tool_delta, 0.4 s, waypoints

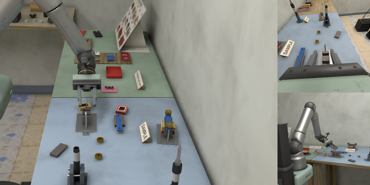R -160 658 1157, 13 54 -83, -99 1 -15, 44. Base. Camera 746, 3 46 89, 100 -6 0

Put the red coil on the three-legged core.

R505468475527500482504 B500500500
